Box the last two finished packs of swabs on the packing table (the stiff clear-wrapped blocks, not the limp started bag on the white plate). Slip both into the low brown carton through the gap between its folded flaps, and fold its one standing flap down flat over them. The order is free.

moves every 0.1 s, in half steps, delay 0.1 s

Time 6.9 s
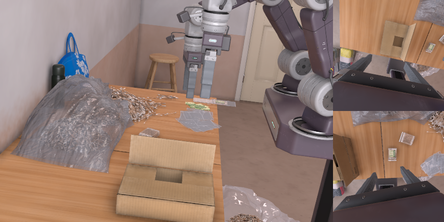C520 R528611606501600500487500599080e587517618 L532576510500600501510499600110e594509527

R432590564502430500500 L492458390
R432588564502428502500 L494468416
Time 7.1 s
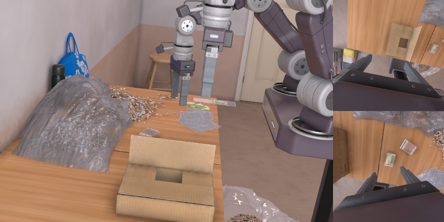C520 R521621612503600501464500593080e579523619 L531571497500600501510499600110e590511522

R432588564502430502500 L498480450
R432588566502432502500
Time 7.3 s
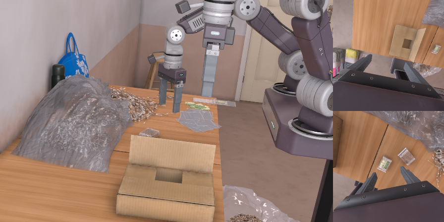C520 R514630619503600501441500581080e571531622 L530568489500600501510499600110e586514517

R434586564502438502500
R438584560504444502500
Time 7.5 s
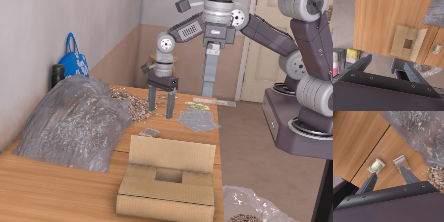C520 R507640626503600502423500564080e564541624 L530568488500600501510499600110e585515516

R452574546504460502500
R470562530502478502500 L504498500
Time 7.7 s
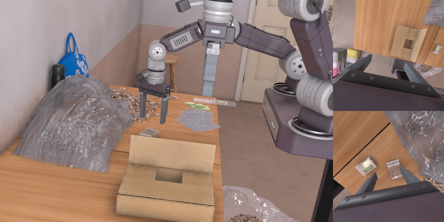C520 R502646630502600503415500552080e559552627 L530568488500600500510500600110e585515516

R484538516500492504500
R494516506
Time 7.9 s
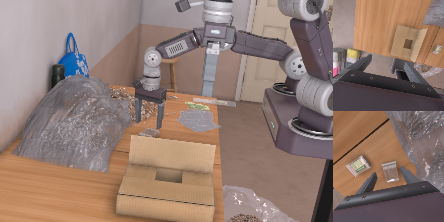C520 R499653633502600504410500544080e556561629 L530568488500600500510500600110e585515516

hold
hold
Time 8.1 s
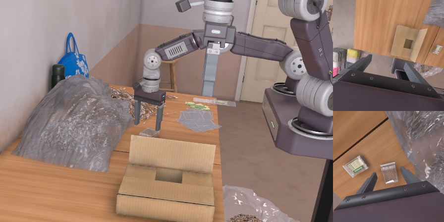C520 R498656634501600504410499543080e556563629 L530568488500600500510500600110e585515516

hold
hold
hold
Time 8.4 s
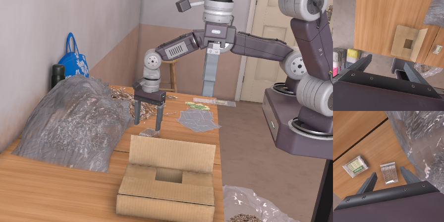C520 R498656634501600504410499543080e556563629 L530568488500600500510500600110e585515516

R502496502
L504496502
hold
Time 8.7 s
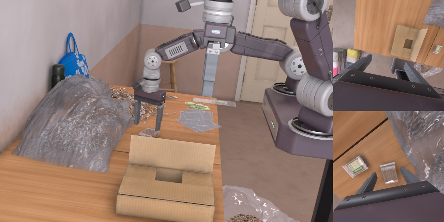C520 R498656634501600504410499543080e556562629 L530568488500600500510500600110e585515516

L502498502
hold
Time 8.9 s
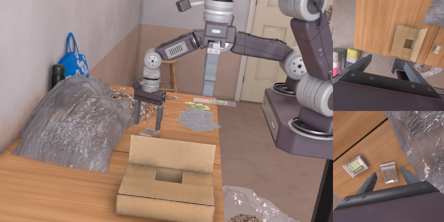C520 R498655634501600504410499544080e556562629 L530568488500600500510500600110e585515516

R502502500
R502522502500498500500
R502540502
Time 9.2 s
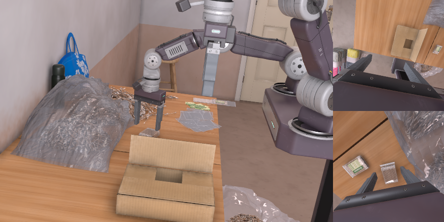C520 R498655634501600504410499544080e556563629 L530568488500600500510500600110e585515516

R504546502
R504538502502500500476
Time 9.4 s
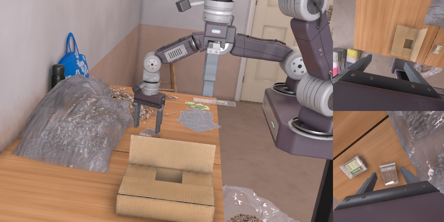C520 R498660634501600504410499543080e555566629 L530568488500600500510500600110e585515516

R502520502
R502508500
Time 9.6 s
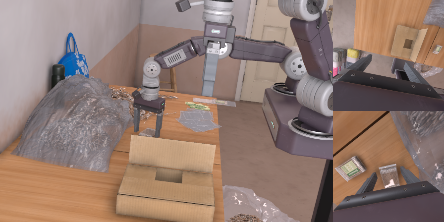C520 R498664635501600505410499543080e555569629 L530568488500600500510500600110e585515516

hold
hold
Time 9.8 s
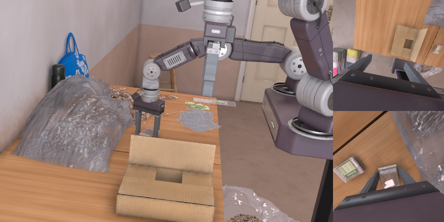C520 R498665635501600505410499543065e555570629 L530568488500600500510500600110e585515516

R502500500500500500497 L502498502
hold
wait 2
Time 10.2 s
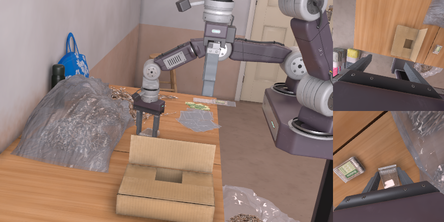C520 R498665634501600505410499543058e555570629 L530568488500600500510500600110e585515516

R502480488
R504458470498502500500
R506440438496508500500
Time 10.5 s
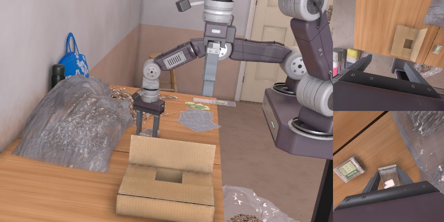C520 R498664634501600505410499543058e555569628 L530568488500600500510500600110e585515516

R508434412492518500500
R508430394492522500500
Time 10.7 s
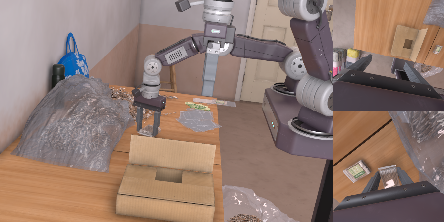C520 R498658628501600504411499545058e556564626 L530568488500600500510500600110e585515516

R510430388490524502500
R508430386490526502500
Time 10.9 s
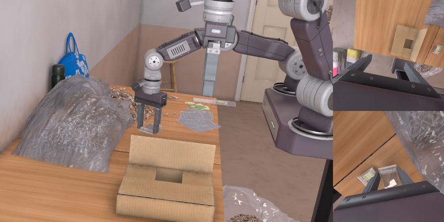C520 R498653620501600501414500550058e557559621 L530568488500600500510500600110e585515516

R508430388490526504500
R506430388492526506500
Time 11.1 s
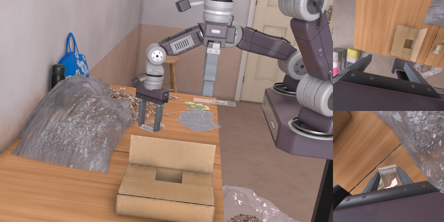C520 R499644605500600498420501560058e559554616 L530568488500600500510500600110e585515516

R508430386492526506500
R506432386492528508500
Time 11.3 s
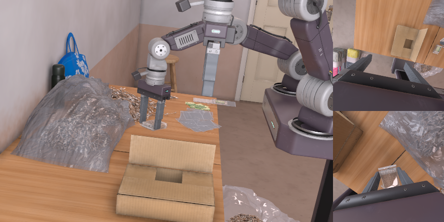C520 R500639596498600496424501565058e561550610 L530568488500600500510500600110e585515516

R506432388492528510500
R506434388492530512500
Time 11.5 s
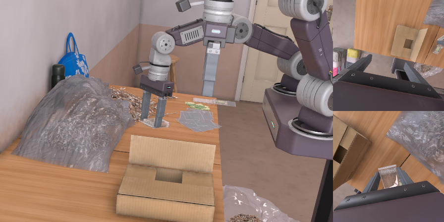C520 R500630580493600494433500574058e564548605 L530568488500600500510500600110e585515516

R508436386492532516500
R508444382492536520500
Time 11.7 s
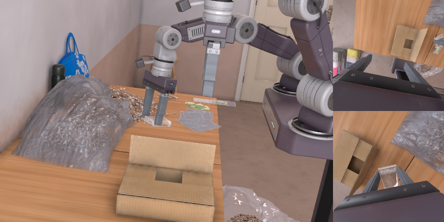C520 R501623568488599492442499581058e566547600 L530568488500600500510500600110e585515516

R510452382492538524500
R512470394494540526500
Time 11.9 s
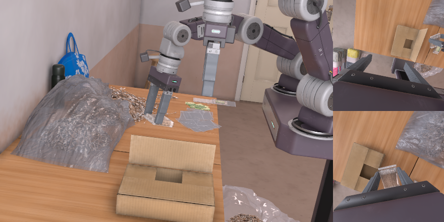C520 R501617556480598492453498588058e570547593 L530568488500600500510500600110e585515516

R514490412494542530500
R516518436496542532500
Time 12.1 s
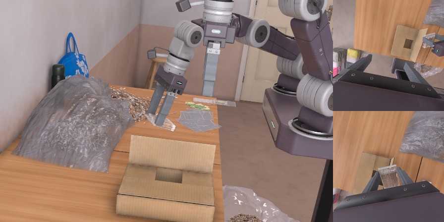C520 R502613544470595494466495594058e574548587 L530568488500600500510500600110e585515516

R518542456496540532500
R518564476498536530500
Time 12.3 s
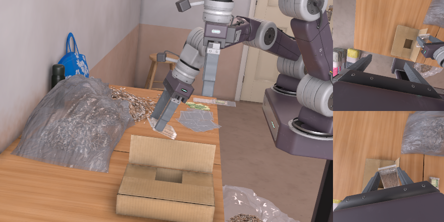C520 R504615537459591498482493598058e578547581 L530568488500600500510500600110e585515516

R518576492498532528500
R518574504498526524500
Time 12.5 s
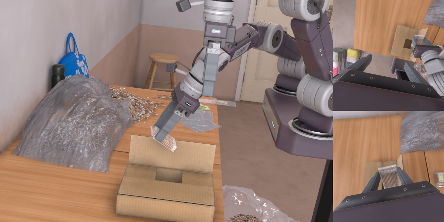C520 R506621533449586504496493600058e582549577 L530568488500600500510500600110e585515516

R516560508498518518500
R510534508
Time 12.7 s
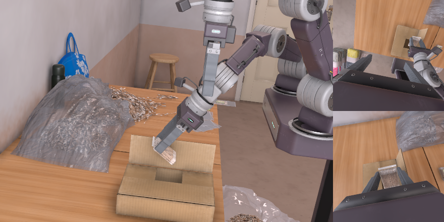C520 R507628533444582508504493600058e584552574 L530568488500600500510500600110e585515516

hold
R502498504500502500500
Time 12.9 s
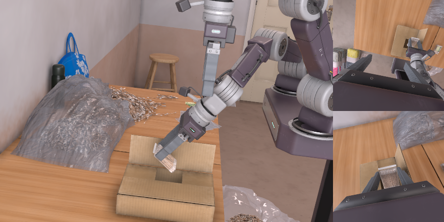C520 R508634534440579511510494599058e585553572 L530568488500600500510500600110e585515516

hold
hold
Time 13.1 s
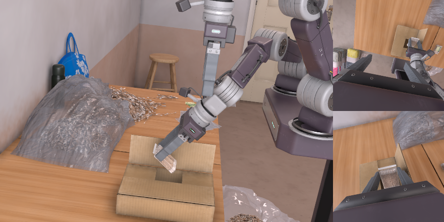C520 R508634534440579511510494599058e585553572 L530568488500600500510500600110e585515516

hold
R502498502
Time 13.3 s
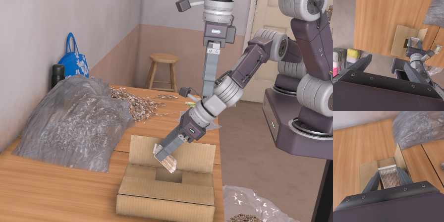C520 R508634534440579512511494599058e585554572 L530568488500600500510500600110e585515516

hold
R502498504
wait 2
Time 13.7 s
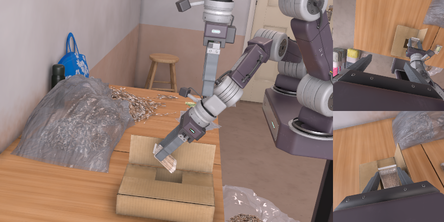C520 R508634534440579512511494599058e585554572 L530568488500600500510500600110e585515516

hold
R508518500500498506500
R514536500502498510500
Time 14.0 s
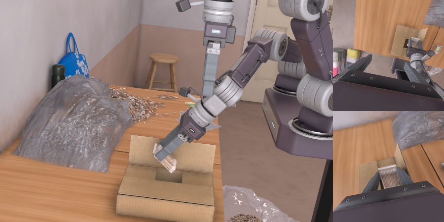C520 R508634534440579512511494599058e585553572 L530568488500600500510500600110e585515516

R516546500
R516546498500500498500
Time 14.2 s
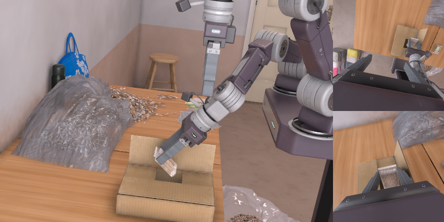C520 R509638534437577512510493599058e586555571 L530568488500600500510500600110e585515516

R516546500498502490500
R516544502498502484500
